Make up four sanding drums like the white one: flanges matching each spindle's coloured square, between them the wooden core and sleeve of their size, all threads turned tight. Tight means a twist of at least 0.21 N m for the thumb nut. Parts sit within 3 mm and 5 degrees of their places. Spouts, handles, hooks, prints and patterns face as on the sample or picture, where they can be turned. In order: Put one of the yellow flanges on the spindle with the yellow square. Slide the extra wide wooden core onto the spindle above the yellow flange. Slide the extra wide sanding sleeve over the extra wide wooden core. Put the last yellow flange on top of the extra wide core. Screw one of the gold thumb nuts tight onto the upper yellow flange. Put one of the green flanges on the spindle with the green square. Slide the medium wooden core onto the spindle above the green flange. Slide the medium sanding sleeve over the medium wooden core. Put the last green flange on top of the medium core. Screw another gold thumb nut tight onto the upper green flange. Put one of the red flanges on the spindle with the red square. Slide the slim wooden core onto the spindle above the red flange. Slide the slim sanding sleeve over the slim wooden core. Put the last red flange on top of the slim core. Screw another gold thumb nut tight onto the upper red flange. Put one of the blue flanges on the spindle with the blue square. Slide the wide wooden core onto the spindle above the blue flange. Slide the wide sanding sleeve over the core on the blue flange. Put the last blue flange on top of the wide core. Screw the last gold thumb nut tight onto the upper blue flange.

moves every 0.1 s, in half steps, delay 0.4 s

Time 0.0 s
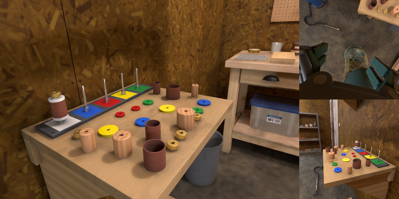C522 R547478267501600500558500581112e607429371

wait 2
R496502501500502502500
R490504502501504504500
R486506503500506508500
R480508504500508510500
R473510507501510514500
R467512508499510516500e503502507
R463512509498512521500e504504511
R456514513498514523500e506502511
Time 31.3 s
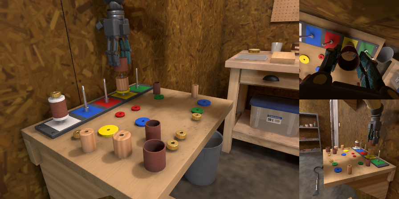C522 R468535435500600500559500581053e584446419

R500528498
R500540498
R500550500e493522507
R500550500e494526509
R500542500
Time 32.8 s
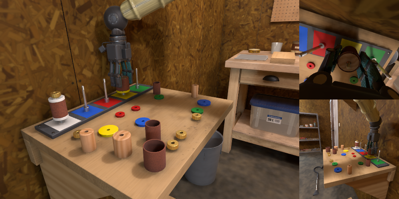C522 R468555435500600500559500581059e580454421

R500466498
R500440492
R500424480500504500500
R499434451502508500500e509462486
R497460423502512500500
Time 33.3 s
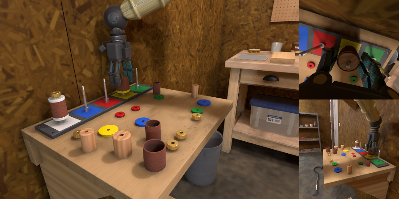C522 R468555435500600500559500581064e581454421

R495490403500516500500
R495512393500520500505
R495526391500522500500e477478464
R495532393498526500500e474484462
R496540395498526500500e470486459
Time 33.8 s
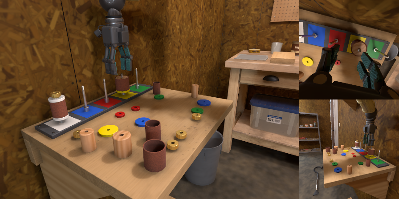C522 R468540425500600500563500578064e583445417

R496542397500526500500e464488454
R496546395500526500500e462490452
R496546399498524500500
R498546405498520500500
R497544413498518500500
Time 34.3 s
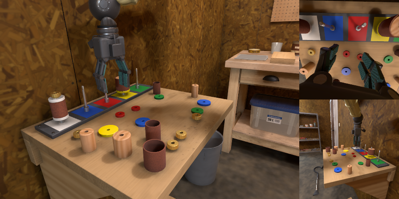C522 R467548395500600500580500560069e577438407

R498532435500512500500e471504465
R498520458500508500500
R500510482
hold
hold
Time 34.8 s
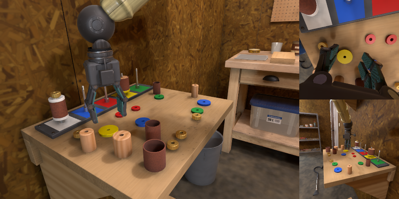C522 R466560370500600500590500543069e566436393

hold
R500510500
R500522500
R500528500
R500524500
R502514500
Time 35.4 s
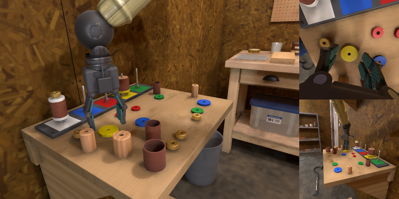C522 R466562366500600500591500541069e563437390

hold
hold
R500500498500500500477
hold
R500500500
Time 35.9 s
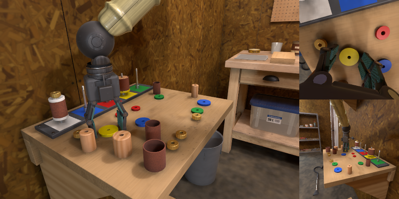C522 R466568366500600500591500541069e561439389

hold
hold
hold
R500486502500500500490
R500472510
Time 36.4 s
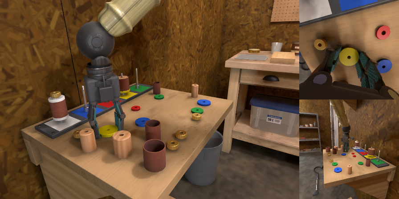C522 R466568366500600500591500541054e561439389

R501456528e525486522
R503446548e533486532
R505440566e538486537
R505440578e540488537
R504444585e538494537
